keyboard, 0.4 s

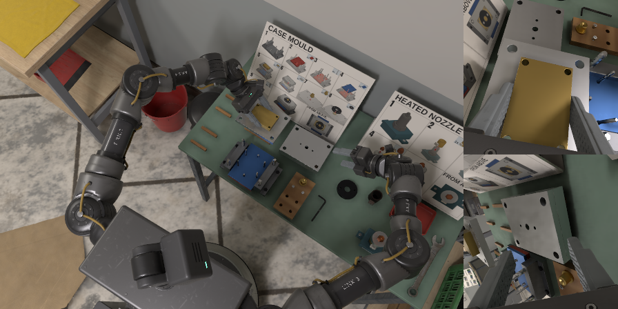R 347 1239 473, -63 64 44, 53 77 -37, 60. L 84 1209 618, 57 71 -41, -58 0 -82, 61. Base. Camera 1347, -2 93 37, 100 2 0

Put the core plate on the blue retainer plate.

R> r1 s1 L> a25 r4 s82 x10
